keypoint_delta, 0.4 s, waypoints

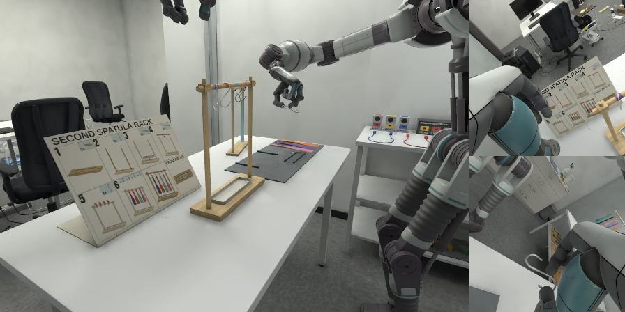R 202 143 1080, -22 90 -37, 68 -13 -72, 11, tips 25 35 133, 27 77 136, 9 56 81. L -84 -113 608, 2 100 -1, 86 -2 -51, 38, tips 21 -29 153, 29 -87 154, 6 -87 154. Base. Camera 420, 0 30 95, 100 1 0

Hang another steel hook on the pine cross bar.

R452434420494463433487468459t500503499i501497498m500500500 L500500500504500497497500502t500500500i500500500m500500500 B500500500
